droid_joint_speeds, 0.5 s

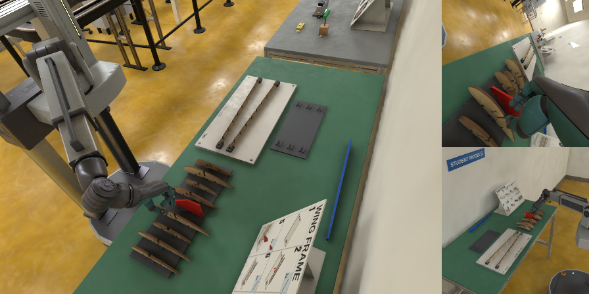R joints 37 81 132 43 -87 -136, 610 -252 71, 41 -2 -91, 6 100 1, 17, tips 15 32 122, 23 63 123, 7 63 122, -8 31 78, -18 33 70. Torso joints 714. Base. Camera 1014 -538 794, -36 57 -74, 90 41 -12

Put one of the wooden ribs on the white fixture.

[-0.01, -0.09, 0.006, -0.01, 0.09, -0.05, 0.82, 0.000, 0.000, 0.000, 0.000, 0.000, 0.000, 0.000, 0.000, 0.000, 0.000, 0.000, 0.000, 0.000, 0.000, 0.000, 0.000, 0.000, 0.000, 0.000]
